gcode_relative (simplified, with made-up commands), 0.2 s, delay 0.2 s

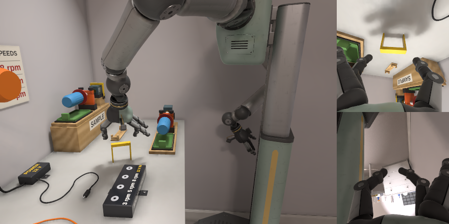R -40 -221 717, -61 -17 -78, 10 -98 14, 25, tips 0 -22 145, 23 102 129, 0 21 146, -23 101 131. L 441 337 942, 27 -32 -91, 77 63 1, 95, tips 0 57 145, 23 -103 129, 0 -56 147, -23 -103 129. Base. Camera -33 945 1241, 39 -88 -27, -91 -40 -1

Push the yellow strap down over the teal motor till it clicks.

T1 G91 G1 X0.0 Y0.0 Z0.0 A0.0 B0.0 C0.0 S24.9
T2 G91 G1 X4.4 Y-4.0 Z-17.5 A-0.5 B0.0 C0.0 S84.2
T2 M100 (thumb) 0.0 -2.9 0.0
T2 M100 (index) 0.0 1.5 1.8
T2 M100 (middle) 0.0 4.7 0.0
T2 M100 (ring) 0.0 1.0 1.0
